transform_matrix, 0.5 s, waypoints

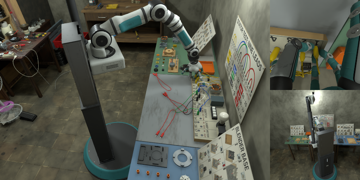R 723 -21 46, 24 2 -97, 91 35 23, 19, tips 0 -16 144, 105 -34 136, 11 14 145, -11 14 145, -106 -34 135. Base. Camera -13 -1097 1017, 17 74 -66, 96 -28 -7
matrix: -0.341 0.908 0.243 0.723 0.938 0.347 0.020 -0.021 -0.066 0.234 -0.970 0.046; gripper: 0.019; thumb: 0.000 -0.016 0.144; index: 0.105 -0.034 0.136; middle: 0.011 0.014 0.145; ring: -0.011 0.014 0.145; little: -0.106 -0.034 0.135
base: 0.000 0.000 0.000

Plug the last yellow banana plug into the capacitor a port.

matrix: -0.347 0.921 0.178 0.722 0.938 0.341 0.067 -0.020 0.001 0.190 -0.982 0.072; gripper: 0.031; thumb: 0.000 -0.023 0.147; index: 0.113 -0.037 0.129; middle: 0.014 0.019 0.147; ring: -0.014 0.019 0.147; little: -0.113 -0.037 0.129
